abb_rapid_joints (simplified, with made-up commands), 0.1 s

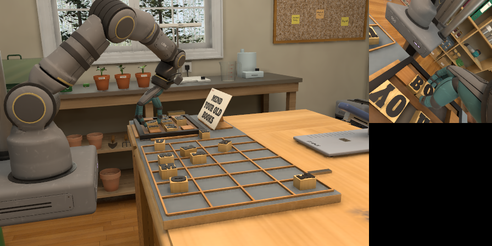R joints -1 42 48 88 -9 84 -131, 350 247 52, 12 -1 -99, -99 0 -12, 29, tips 13 18 104, 17 60 105, 3 61 105. Torso joints 533. Base. Camera 224 -803 297, 21 95 -23, 97 -23 -4
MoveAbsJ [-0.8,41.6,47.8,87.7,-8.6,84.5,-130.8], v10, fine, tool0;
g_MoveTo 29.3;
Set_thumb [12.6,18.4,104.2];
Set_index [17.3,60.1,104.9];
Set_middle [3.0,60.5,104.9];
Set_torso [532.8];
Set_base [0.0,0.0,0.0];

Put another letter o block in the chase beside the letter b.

MoveAbsJ [-1.1,42.7,47.6,86.9,-8.4,85.6,-130.8], v50, fine, tool0;
g_MoveTo 14.5;
Set_thumb [13.0,31.3,101.2];
Set_index [17.0,51.4,103.1];
Set_middle [3.3,54.9,103.2];
